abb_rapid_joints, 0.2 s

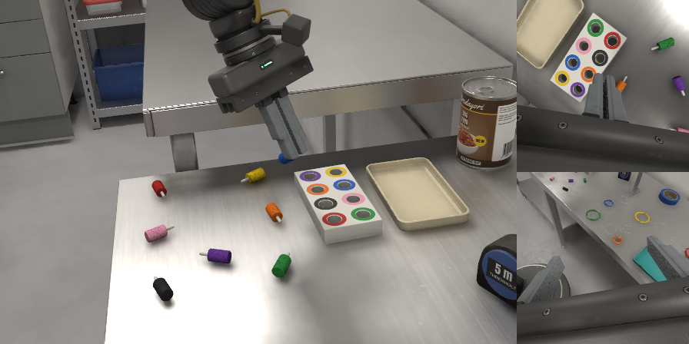R joints 82 44 -45 121 -65 22 -108, 454 -88 272, 2 86 -50, 94 16 31, 110. L joints 37 123 -55 120 -43 8 -97, 305 641 96, 39 5 -92, -30 -93 -18, 3. Torso joints 600. Camera 701 82 450, -55 68 -49, 80 60 -7
T_ROB_R: MoveAbsJ [82.1,43.6,-45.3,121.0,-64.7,22.4,-107.6], vmax, fine, tool0;
T_ROB_R: g_MoveTo 110.0;
T_ROB_L: MoveAbsJ [37.3,122.5,-55.5,119.6,-43.5,7.9,-96.6], vmax, fine, tool0;
T_ROB_L: g_MoveTo 2.9;
Set_torso [599.5];

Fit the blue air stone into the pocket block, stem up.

T_ROB_L: MoveAbsJ [42.2,123.0,-60.6,120.8,-38.9,1.5,-90.3], vmax, fine, tool0;
T_ROB_L: g_MoveTo 3.7;
